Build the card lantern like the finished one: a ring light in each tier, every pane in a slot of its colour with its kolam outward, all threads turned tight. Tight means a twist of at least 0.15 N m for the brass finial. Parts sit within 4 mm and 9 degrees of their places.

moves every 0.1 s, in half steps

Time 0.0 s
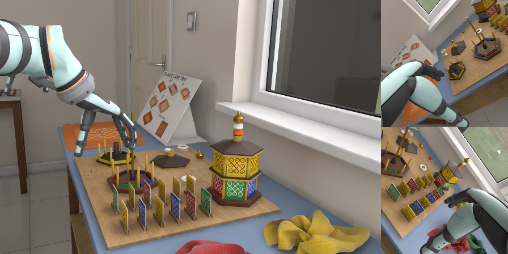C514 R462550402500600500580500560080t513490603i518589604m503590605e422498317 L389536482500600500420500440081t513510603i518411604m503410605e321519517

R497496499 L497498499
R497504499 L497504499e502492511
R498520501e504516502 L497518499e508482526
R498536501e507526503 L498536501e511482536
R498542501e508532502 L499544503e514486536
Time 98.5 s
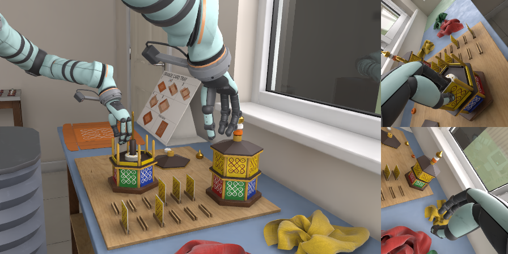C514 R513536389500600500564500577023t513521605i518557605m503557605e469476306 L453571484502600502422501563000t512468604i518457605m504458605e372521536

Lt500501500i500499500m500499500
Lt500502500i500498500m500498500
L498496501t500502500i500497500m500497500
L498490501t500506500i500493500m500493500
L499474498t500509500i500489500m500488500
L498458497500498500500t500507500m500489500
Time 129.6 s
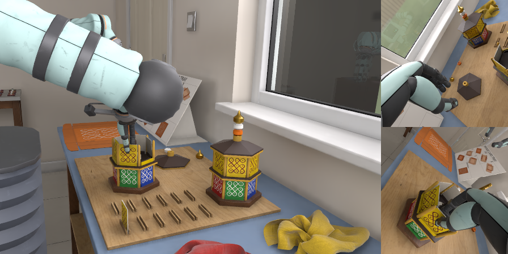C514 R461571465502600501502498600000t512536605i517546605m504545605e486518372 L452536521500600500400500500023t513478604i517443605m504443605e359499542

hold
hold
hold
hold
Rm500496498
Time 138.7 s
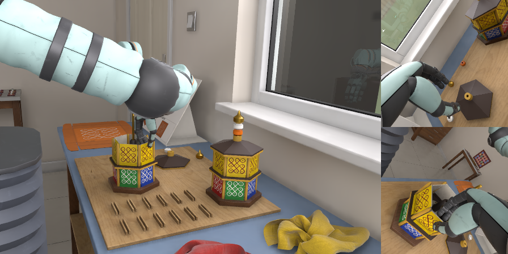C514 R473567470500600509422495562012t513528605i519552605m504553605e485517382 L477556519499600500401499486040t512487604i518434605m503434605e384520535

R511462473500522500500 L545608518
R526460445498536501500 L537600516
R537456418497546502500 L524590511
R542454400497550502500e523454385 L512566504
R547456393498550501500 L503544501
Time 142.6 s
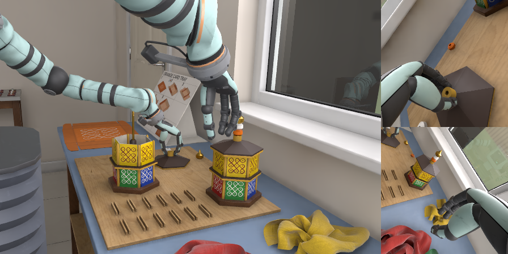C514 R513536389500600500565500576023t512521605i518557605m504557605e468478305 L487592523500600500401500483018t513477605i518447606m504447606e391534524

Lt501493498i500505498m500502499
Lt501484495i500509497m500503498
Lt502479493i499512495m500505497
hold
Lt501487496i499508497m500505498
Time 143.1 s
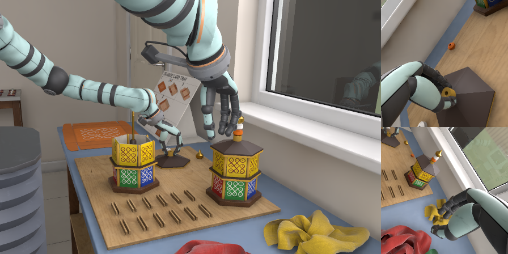C514 R513536389500600500565500576023t512521605i518557605m504557605e468478305 L487592523500600500401500483014t513475604i517449605m503448605e391534524

hold
L496482498
L497458495500502500500
L492432488500506500500
L487410477500510500500t501486496i500509497
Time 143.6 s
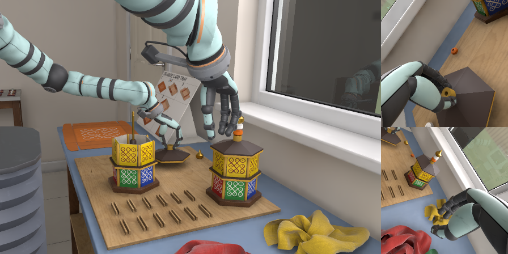C514 R513536389500600500565500576023t512521605i518557605m504557605e468478305 L486584522500600500401500485014t513475604i517448605m503448605e390532527

L485400469500512500500t501484495i500510497m501506498
L481398464500514500500t502482494i500511496
L479398461500516500500i499512496m501507497
L478398459498516501500
L475402459498518501500
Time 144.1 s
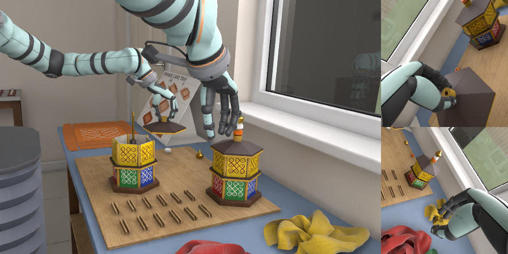C514 R513536389500600500565500576023t512521605i518557605m504557605e468478305 L481557512501600500400501498014t512475604i517449605m504448605e387520534

L473404455498518501500
L469408449498518501500
L465416439498518501500
L460434428498514501500
L457454416500510500500
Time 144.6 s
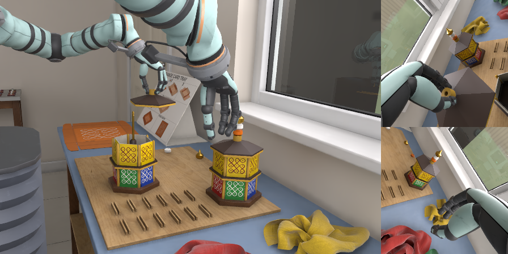C514 R513536389500600500565500576023t512521605i518557605m504557605e468478305 L472535497501600500401501514014t512475604i517449605m504448605e388508538

L454476411500506500500
L455494413498504501500e523504492
L466508429
L481518460
L489518483
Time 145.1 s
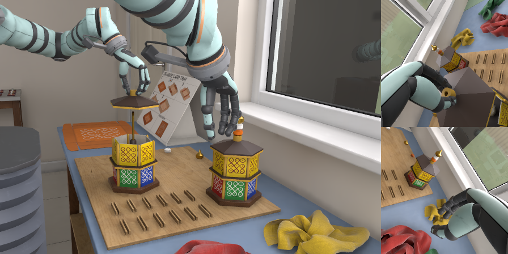C514 R513536389500600500565500576023t512521605i518557605m504557605e468478305 L463535478501600500401501517014t512475604i517449605m504448605e392509537

L494508494
L497500499
hold
hold
L497498499500496500500
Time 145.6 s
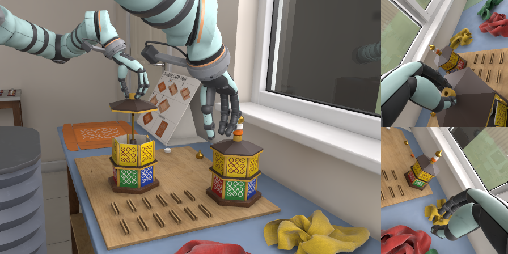C514 R513536389500600500565500576023t512521605i518557605m504557605e468478305 L462536477500600500401500517014t512475604i517449605m504448605e392510536

L499500498500492500500
L499502498499490498500
L497502499497490499500
L497504499500492500500
L497506499500496500500
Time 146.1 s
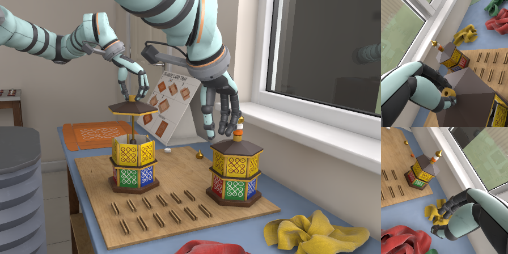C514 R513536389500600500565500576023t512521605i518557605m504557605e468478305 L463538477501600499400501508014t512475604i517449605m504448605e393510536

L497510499500498500500
L497512499
hold
hold
hold
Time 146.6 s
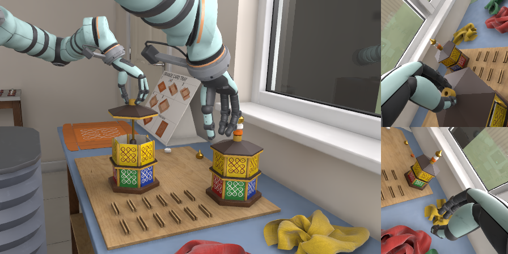C514 R513536389500600500565500576023t512521605i518557605m504557605e468478305 L463540477500600499400500508014t512475604i517449605m504448605e392512535

L500514500
L500532500
L497546499
L497558499
L497558499
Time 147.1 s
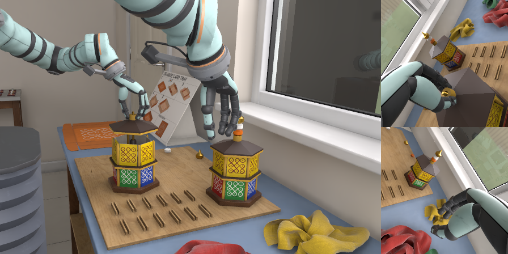C514 R513536389500600500565500576023t512521605i518557605m504557605e468478305 L463552477500600499400500508014t512475604i517449605m504448605e390519534

L497548499
L497534499t502484495i500509497m500506498
L498520501t502487496i500507497m500505498
L497508499
L497500499i500507498
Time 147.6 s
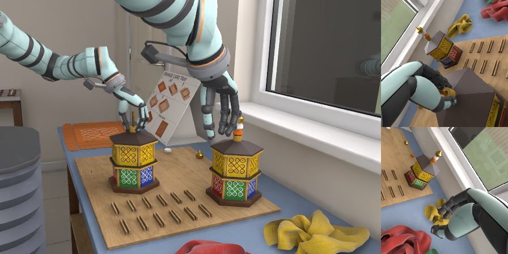C514 R513536389500600500565500576023t512521605i518557605m504557605e468478305 L463559477501600499400501508014t513475604i518449605m504448605e387524532

Lt502485495i500509497
Lt502483495i500510497m500506498
Lt501487496i499508497m500505498
L497498499t500496499i499502499m500502499
Lt500501500i500499500m500499500
L497496499t500501500i500498500m500498500
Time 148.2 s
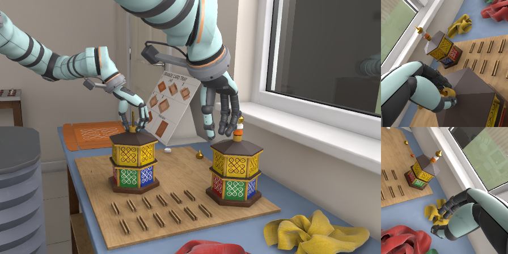C514 R513536389500600500565500576023t512521605i518557605m504557605e468478305 L463559477501600499400501508016t513476604i518448605m503447605e387524532

Lt500502500i500498500m500498500
L498496501t500502500i500497500m500498500
L498492501500498500500t500506500i500494500m500494500
L499476506t500510500i500488500m500489500
L503464515497496499500t500510500i500488500m500489500
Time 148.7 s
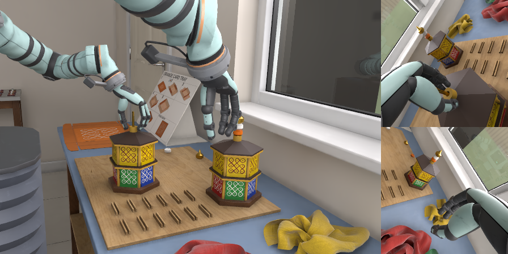C514 R513536389500600500565500576023t512521605i518557605m504557605e468478305 L463558477500600499400500507026t513480604i518443605m503442605e388523532

L516466547493490500500
L532474577491482501500
L551484593488476500500
L569492594484470498500
L588502576483464497500
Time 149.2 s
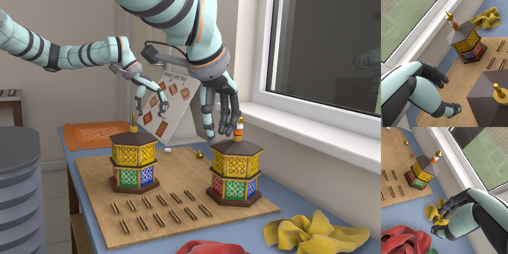C514 R513536389500600500565500576023t512521605i518557605m504557605e468478305 L475552496501599489401500489044t513489604i518432605m503433605e387517535

R497498499 L602512557483460497500
L611520542484464494500
L613528534488470493500
L611536530494480494500
L607544528497488495500
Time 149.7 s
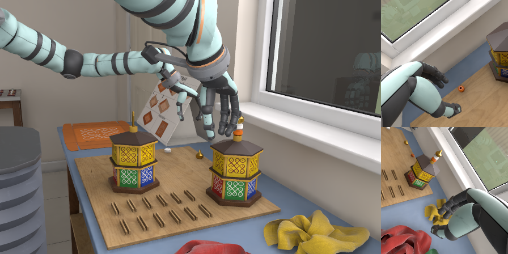C514 R513536389500600500565500576023t512521605i518557605m504557605e468478305 L505559508508597477408498461044t513489604i518432605m503433605e407521524

L595548524
L577548519
L550540510503498498500
L527532504
L510518501
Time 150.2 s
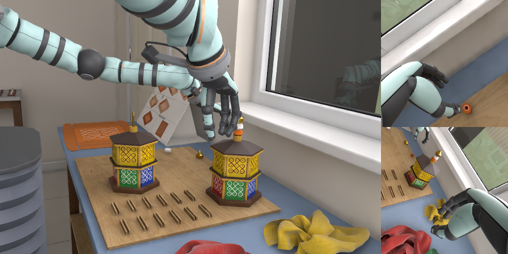C514 R513536389500600500565500576023t512521605i518557605m504557605e468478305 L524571513510597476409499458044t513489604i518432605m503433605e424519508

L500504500
hold
hold
R498498501 L497498499
R498510501e504516502 L497510499e504520492
R498526501e506538501 L497528499498500501500e503548493
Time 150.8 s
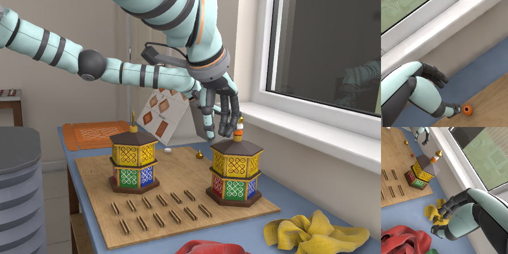C514 R513538389500600500565500576023t512521605i518557605m504557605e468479305 L524573513510597477409500458044t513489604i518432605m503433605e425521507

R498542501e507554500 L497546499e502570496
R499548503e507556500 L498550501e502574499
R498546501e507552500 L498546501e500572500
R497536499e504546499 L497536499e499570503
R494522499e503538498 L494520499e499568506
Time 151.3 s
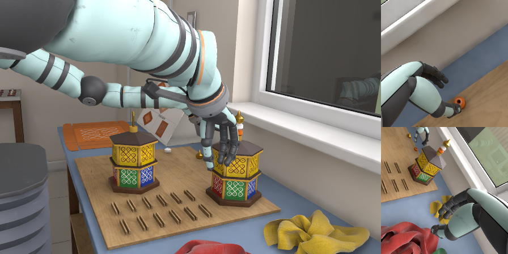C514 R514551389500600500565500576023t512521605i518557605m504557605e470493304 L525587513510597476409499458044t513489604i518432605m503433605e425541507

Re502524499 L496500501501500497500e500542500
R496494501 L497492499e502512496
hold
hold
hold
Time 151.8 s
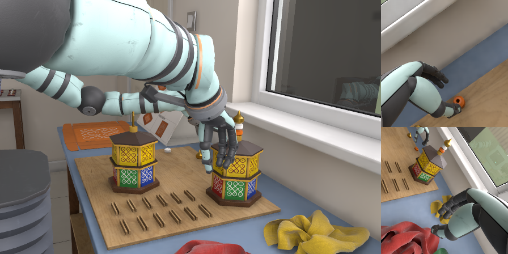C514 R513551389500600500565500576023t512521605i518557605m504557605e469495304 L524587513511597476409500458044t513489604i518432605m503433605e424547507

hold
L498498501t500502501i499497501m500503499
Lt500508501i498491501m500516491
Lt500515500i496484500m501528475
Lt500518499i496485499m502526467
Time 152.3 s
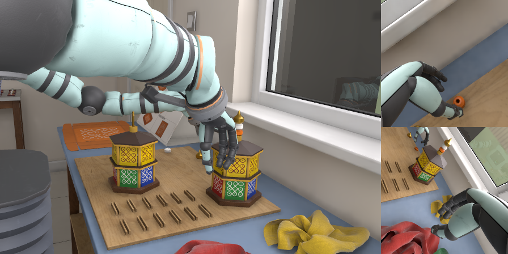C514 R513551389500600500565500576023t512521605i518557605m504557605e469495304 L525587513511597476409500458048t513496605i516423606m504450595e424546507

Lt500514498i497488498m502514469
Lm501504484
Lm500502494
Lm500500496
Li500501500
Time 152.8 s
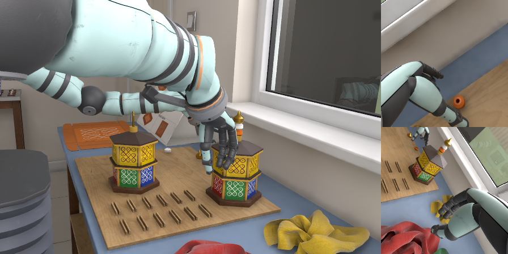C514 R513552389500600500565500576023t512521605i518557605m504557605e469495304 L525587513511597476409500458059t512510603i513413604m505464565e424546507

L497504499t500495501i499506501
L497514499t500489501i499511501
L496522498t500487501i500510500
L496530498t500488500
L496524501t500489500i500506499
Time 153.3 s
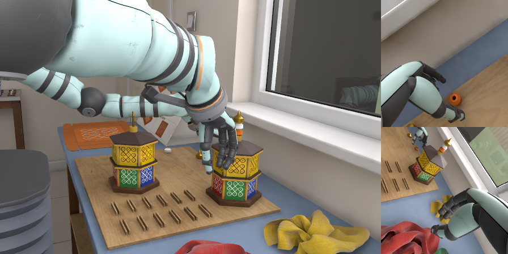C514 R513552389500600500565500576023t512521605i518557605m504557605e469495304 L524592512511597476409500458039t513497605i513427606m505464562e425548506

L496508501502500499500t500498500i500500499
L497498499t500492500i500508500m500500498
Lt500497500i500503500m500500501
Li500503500m500500501
Lt500497500i500504500m500500501
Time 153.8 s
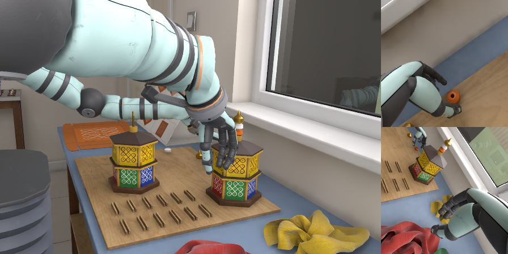C514 R513552389500600500565500576023t512521605i518557605m504557605e469495304 L524594512511597477409500458028t513489605i513433605m505464563e424548505

L497502499t500499500i500503500
L497506499t500496500i500505500
L497506499t500496500i500505500
L498506501500502500500t500496500i500505500
L498508501t500495500i500505500
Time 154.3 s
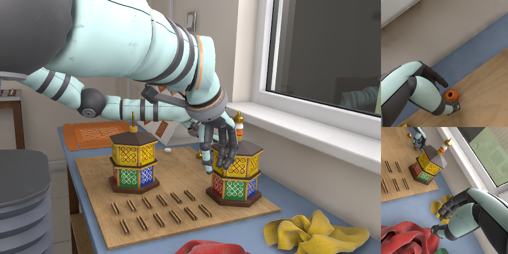C514 R513552389500600500565500576023t512521605i518557605m504557605e469495304 L525596512511597477409500459020t513484605i513440606m505464563e425548505

L497508499t500495500i500506500
L497508499t500495500i500506500
L497504499t500495500i500506500
L497500499t500495500i500506500
Lt500497499i500503499
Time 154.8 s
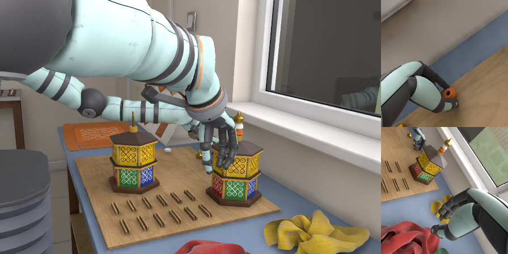C514 R513552389500600500565500576023t512521605i518557605m504557605e469495304 L525598512511597477409500459012t513479605i513446606m505464563e426548504

L496498501t500493498i501507497m500500498
L496498501498500501500t501489497i502512496m500500497
Lt501488497i502512496
Lt501488497m500500497
Lm500500497
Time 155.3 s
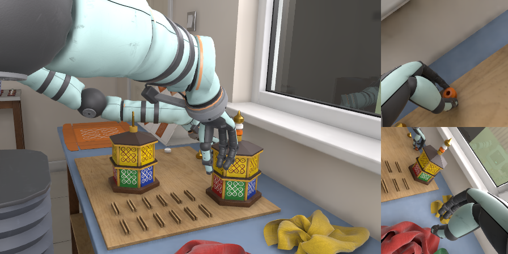C514 R513552389500600500565500576023t512521605i518557605m504557605e469495304 L525598512510597476409499459011t513478604i513447605m505463559e426548504

hold
Lm500500497
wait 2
L496494501m500500498
L493480500500504500500
L486460500500512500500
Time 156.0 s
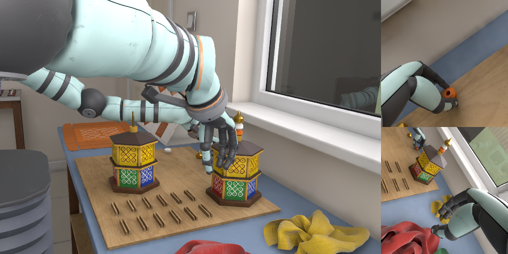C514 R513552389500600500565500576023t512521605i518557605m504557605e469495304 L524597512510597476408499460011t513478604i513447605m506463554e425548504

L466442499500524500500m500499498
L443428497499534498500
L425416494499540498500
L415410491500538500500
L412406486498530501500
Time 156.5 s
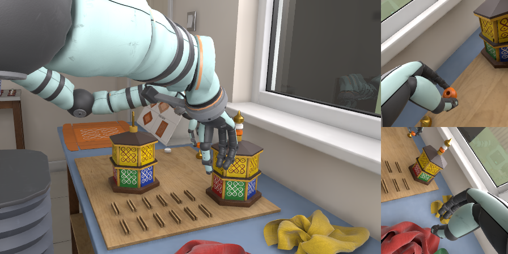C514 R513552389500600500565500576023t512521605i518557605m504557605e469495304 L509577511504597475401501488011t513478604i513447605m506462552e412550517

L413404476498522501500
L414410460498516501500
L414418446497510502500
L417426435
L417432428
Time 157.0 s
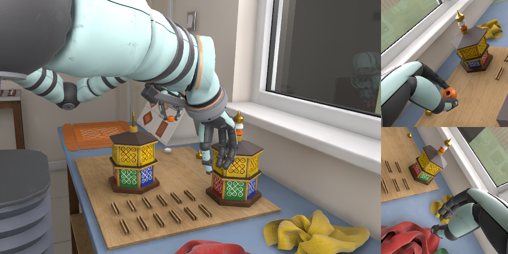C514 R513552389500600500565500576023t512521605i518557605m504557605e469495304 L486555499501597475400501500011t513478604i513447605m506462552e399546528

L416436423
L418442422e486464526
L426452431e494466520
L439466444e498472516
L461488463498502501500
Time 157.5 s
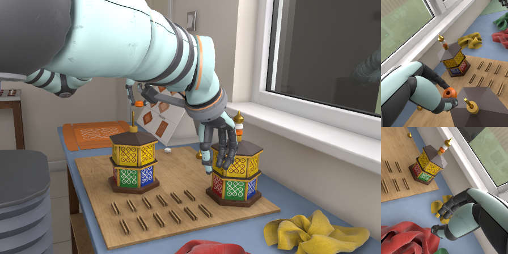C514 R513552389500600500565500576023t512521605i518557605m504557605e470495304 L465541481501597474400501500011t513478604i513447605m506462552e394537535

L480504480
L490504492
hold
L497498499
hold
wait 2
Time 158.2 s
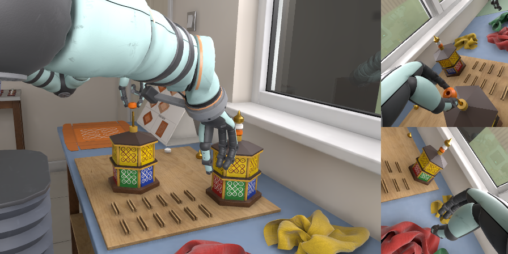C514 R513552389500600500565500576023t512521605i518557605m504557605e469495304 L463542478500597474400500501011t513478604i513447605m506462552e393538535

L501502497498500501500
L501506494
L501508497
L499510498
L497510499
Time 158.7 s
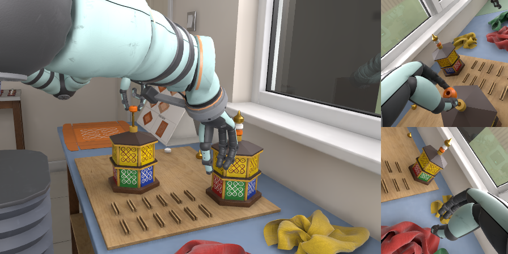C514 R513552389500600500565500576023t512521605i518557605m504557605e469495304 L463545477499596473400499501011t513478604i513447605m506462552e394540534

L497510499
hold
hold
hold
L498510501
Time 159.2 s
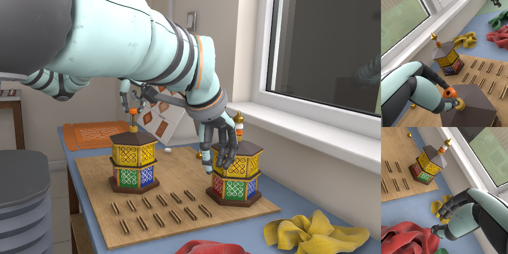C514 R513552389500600500565500576023t512521605i518557605m504557605e469495304 L463547477499596473400500501011t513478604i513447605m506462552e393541534

L498524501503500501500
L497528499
L497528499e487530484
L497524502
L498516501
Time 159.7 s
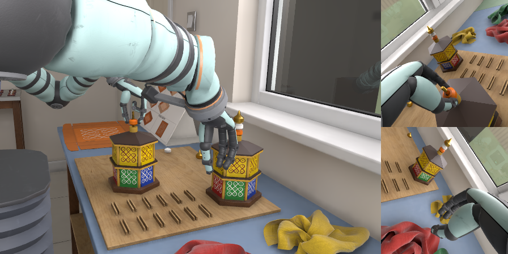C514 R513552389500600500565500576023t512521605i518557605m504557605e469495304 L463554478499597474400499501011t513478604i513447605m506462552e390547531

L497508499
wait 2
Lt500491498i501509498
L497496499t500497499i500503499
Lt500501500i500499500
L498496501t500501500i500499500
L498494501t500502500i500498500
L498490501t500502500i500498500
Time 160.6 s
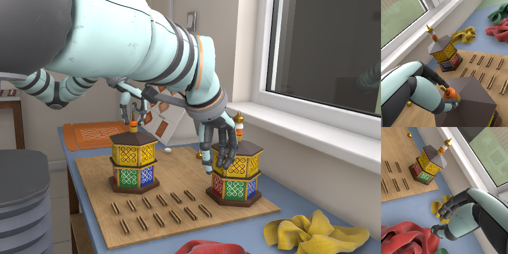C514 R513552389500600500565500576023t512521605i518557605m504557605e470495304 L463555478499597474400499501014t513480604i513445605m506462552e389547531

L501476504499498498500t500505500i500494500m500500502
L507462517499494498500t500509500i500489500m500501505
L524474551500488500500t500507500m500502506e504484509
L540500584500484500500m500501506e493504500
L549534597499482498500m500500505e485526488
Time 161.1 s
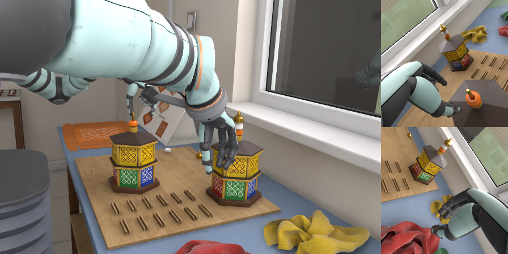C514 R513552389500600500565500576023t512521605i518557605m504557605e470495304 L469550488501596474400499493027t512488604i513434605m506464559e390544533

L550564599501484497500i500499500e486540478
L544586593502490499500e486548471
L534598588502494499500m500500501
L523592597
L513578611503496498500
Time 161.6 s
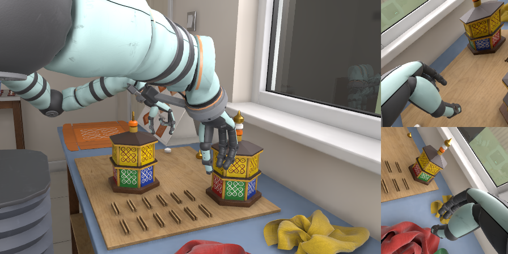C514 R513552389500600500565500576023t512521605i518557605m504557605e469495304 L481573514504596473401499485028t513489604i513433605m506464562e386554527

L506564623
L504556627
L501550619
L499548601
L499544568
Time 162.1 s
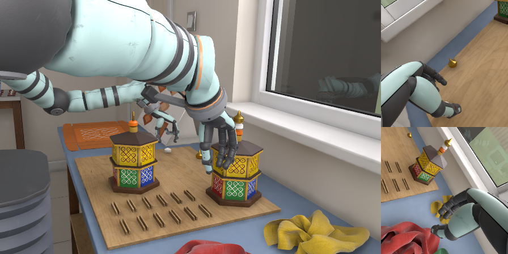C514 R513552389500600500565500576023t512521605i518557605m504557605e469495304 L483588546505596473401500484028t513489604i512433605m506464562e390552528

L498536537
L498518516
hold
hold
L497508499t500497500i500503500
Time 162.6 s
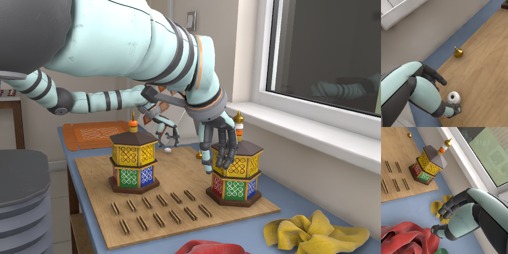C514 R513551389500600500565500576023t512521605i518557605m504557605e469495304 L483593551505597474401501484028t513489604i513433605m506464562e393552527

L497516499501498502500t500495500i500505500
L497518499t500495500i500505500
L496516501t500495500i500505500
L496508498t500496500i500505500
Lt500496500i500505500
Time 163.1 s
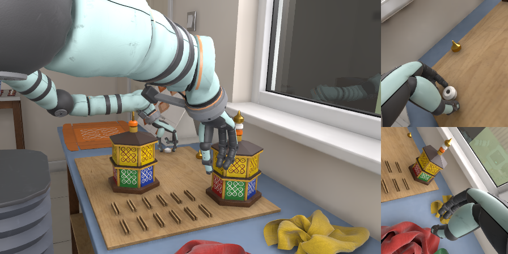C514 R513552389500600500565500576023t512521605i518557605m504557605e469495304 L482598551504597475402500483019t513483604i513440605m506464562e393553526

L497498499t500496500i500505500
Lt500496500i500505500
Lt500496500i500505500
Lt500499500i500502500
Lt500495499i501506499
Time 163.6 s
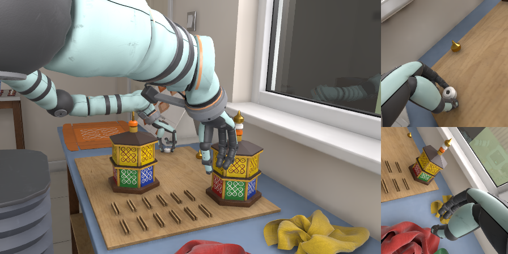C514 R513552389500600500565500576023t512521605i518557605m504557605e469495304 L482598551504597475402500483013t513480605i512444606m506464562e393553526

Lt501490498i502510497m500500498
Lt501487497i502512496m500500497
L499496498
Lt501486496i501512496m500500497
L499492498t501490498i501508498
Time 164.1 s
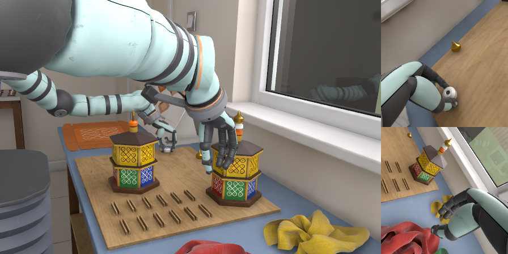C514 R513552389500600500565500576023t512521605i518557605m504557605e469495304 L482598551504597475402500483011t513478604i513446605m506464559e393553526

L498472497t501494499i501505499m500500497
L495448492500502500500
L488422474500506500500m500500498e483490514
L481404453500508500500t501493498i500507498m500499499
L473400434498512501500t501491498i500508498m500499499
